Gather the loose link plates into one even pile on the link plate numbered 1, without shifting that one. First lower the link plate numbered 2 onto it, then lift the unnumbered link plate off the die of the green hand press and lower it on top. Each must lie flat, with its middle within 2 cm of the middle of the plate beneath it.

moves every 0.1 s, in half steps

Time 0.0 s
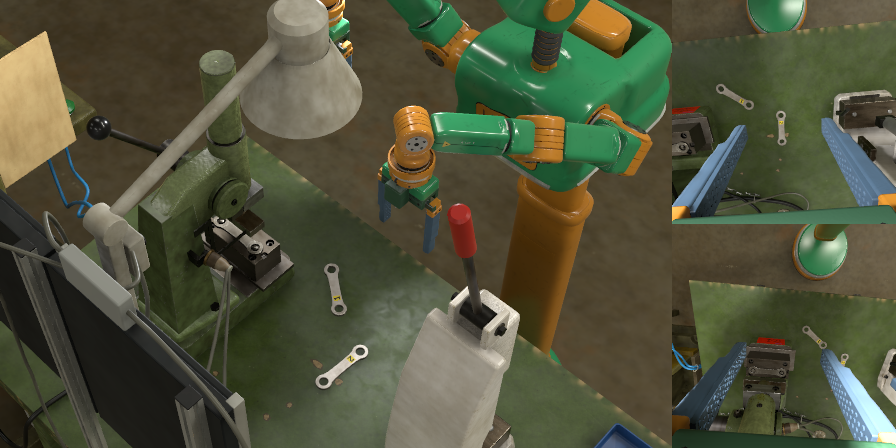C552 R491832579499600500573500431080e513797618 L523857518500600500572500431080e572811528

R504500499 L506500502
R504506501 L506506502e497508501
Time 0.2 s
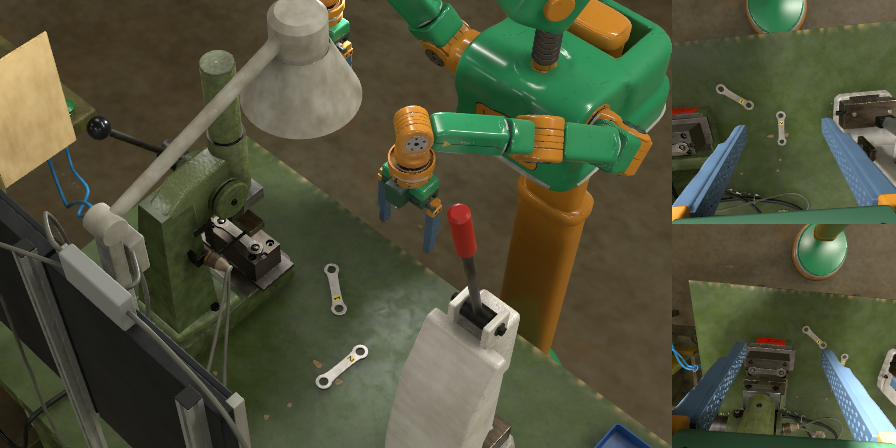C552 R491833578499600500573500431080e513797618 L524857518500600500573500431080e572811528

R504520501e499520497 L504520499e497522501
R504534501e499534497 L504536499e499536497
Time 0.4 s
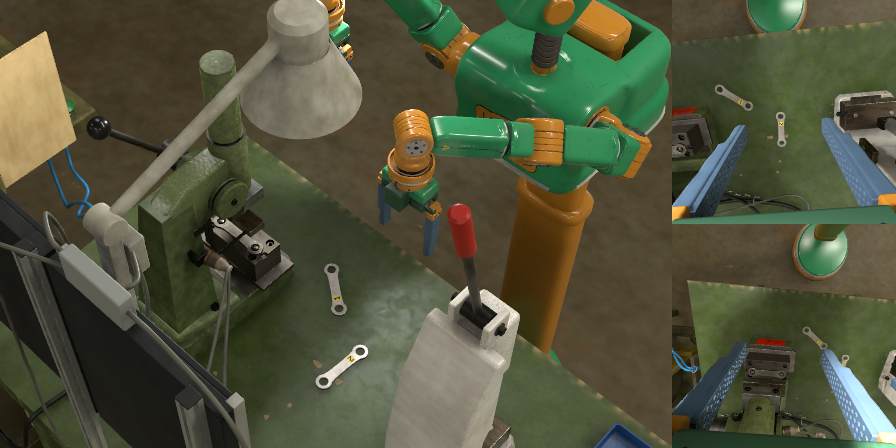C552 R491836579499600500573500431080e513799618 L524859518500600500572500431080e572812528

R504546499e498542499 L504548501e502542494
R504550499e497544501 L506550502e504542495
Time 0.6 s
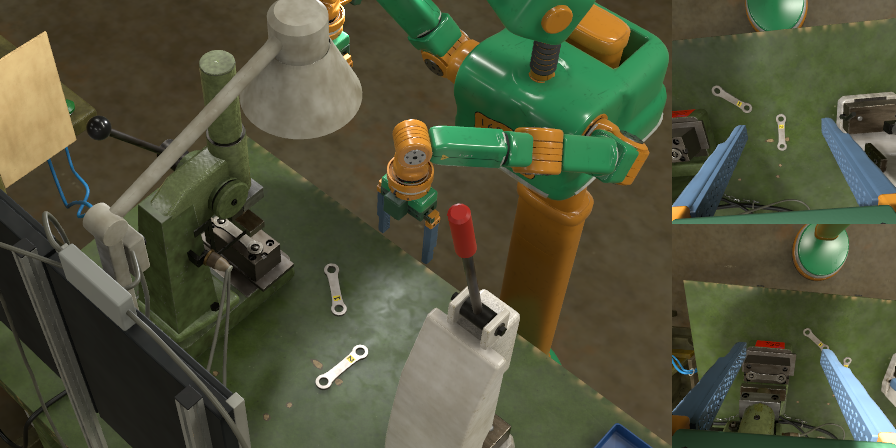C552 R491841578500600500573500431080e513803618 L523865518500600500572500431080e572817527

R504544499e498544499 L506544500e501542498
R504530501e501540492 L506530500e494544506
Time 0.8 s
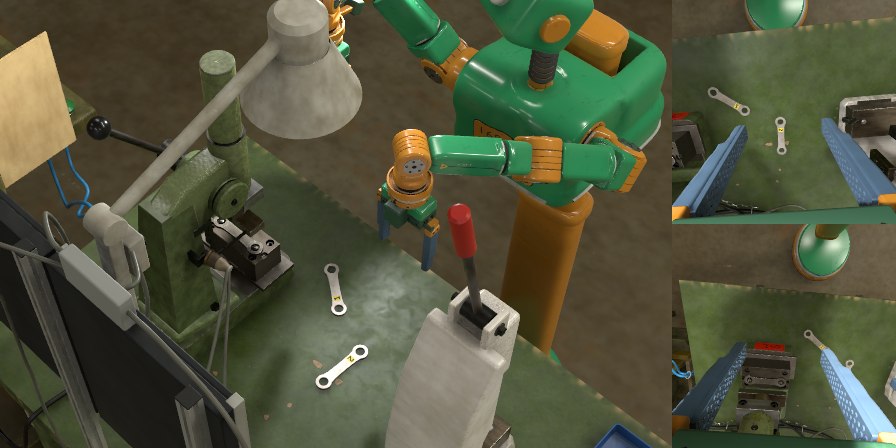C552 R491845578500600500573500431080e513808619 L524869518500600500572500431080e573821527

Re502524490 L506514500e493532508
hold
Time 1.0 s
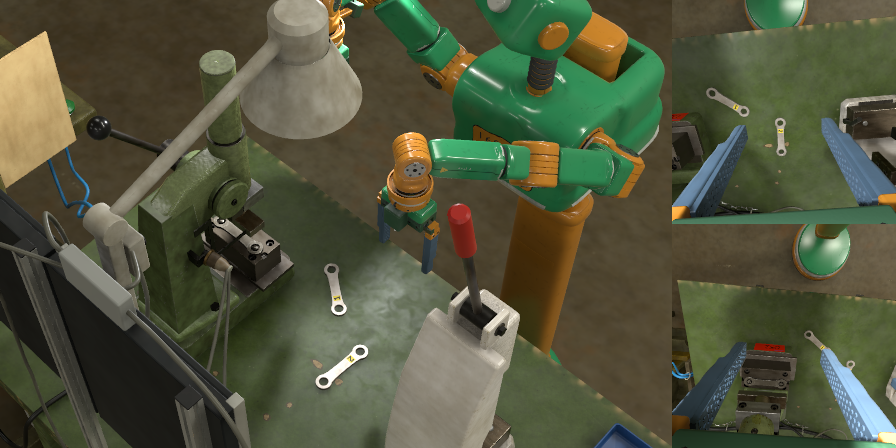C552 R491846579500600500573500431080e513811618 L524870518500600500573500431080e572824528

L504500501
L504502501
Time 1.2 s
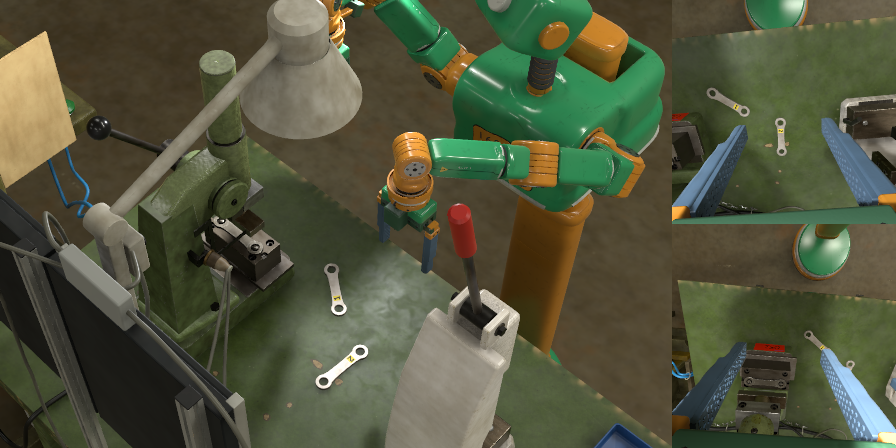C552 R491846579499600500573500431080e513811618 L524870518500600500572500431080e572825528

hold
R502504501 L509502499
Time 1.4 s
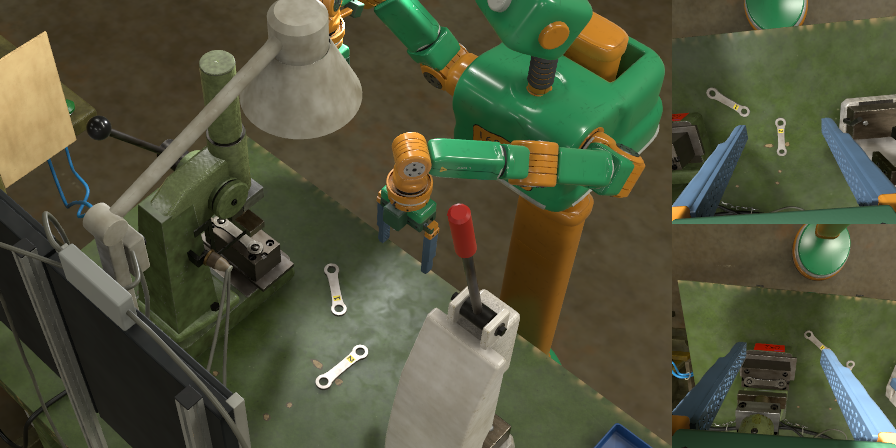C552 R491846579499600500573500431080e513811618 L524870518500600500572500431080e572825528

R499520504492504499500 L529500491
R497542509484508496500 L550500484
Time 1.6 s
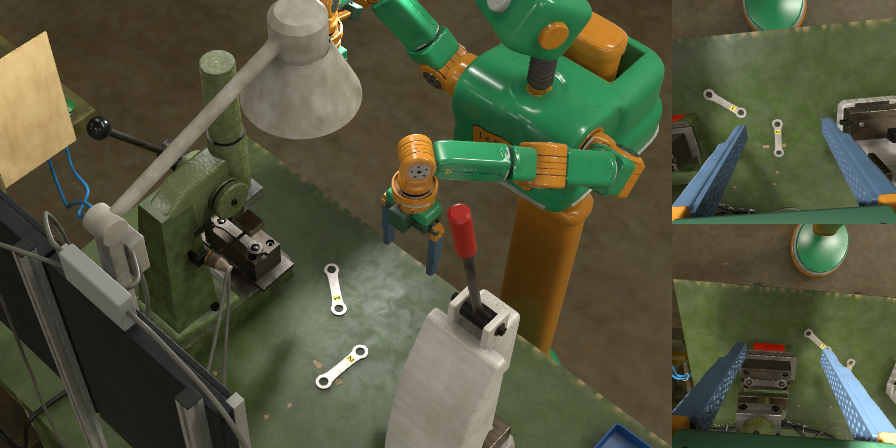C552 R490849579500600496571497430080e512812620 L527870516500600500572500431080e575823526

R495564513477512494500 L574500478
R492580516471516492497 L592500474e591468454
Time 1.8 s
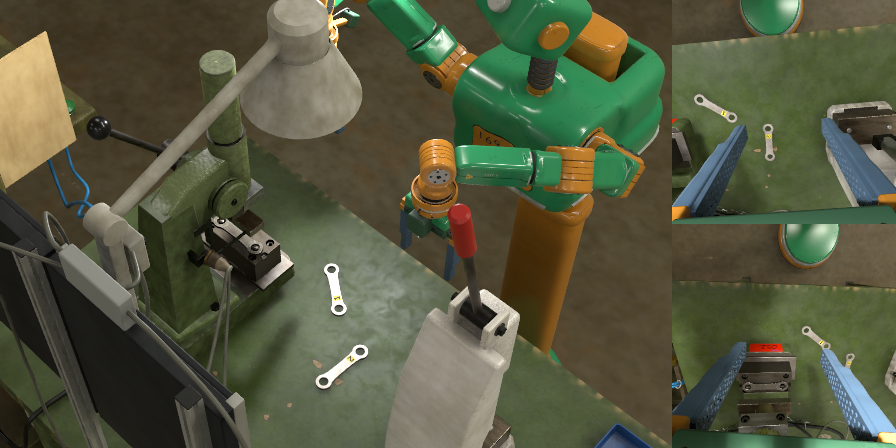C552 R489857580502599486568488427079e510816628 L535870514500600500572500431080e583819520

R493590514469516491500 L600500470e595476462
R493594512469516491500 L598500469e590488469
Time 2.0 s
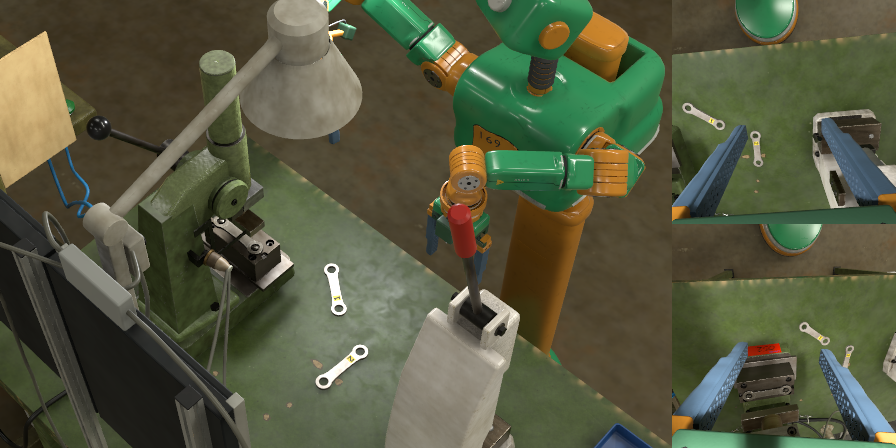C552 R488867582505597474563477425077e507826637 L545870511499600500572501431080e594816516

R497596508470516489500 L594502468e585500471
R502598501470514489497 L589502470e577514470
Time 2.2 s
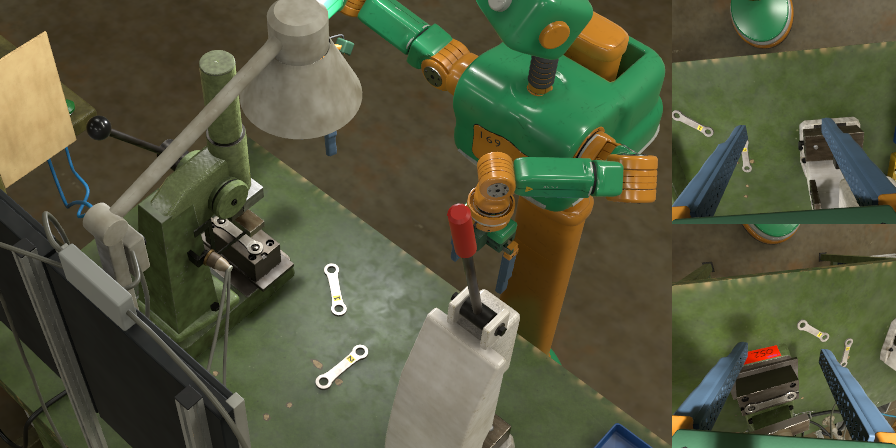C552 R487877583507592463557466425074e504839645 L555870508499600501572501431080e604815513

R510600491472510490500 L570502476e557518478
R520600480474508491500 L548500483e534512487
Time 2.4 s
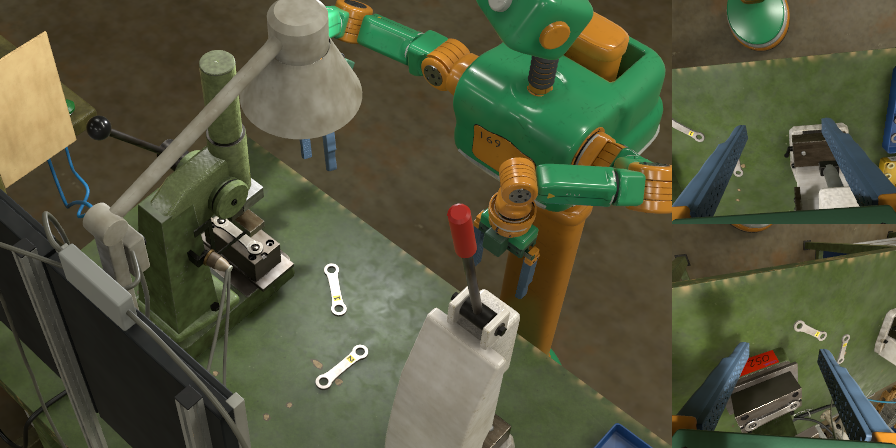C552 R488888581509587452553455428074e503859647 L561870506499600501572501431080e612818510

R530592464481504493500 L527500491
R540580447488498498497
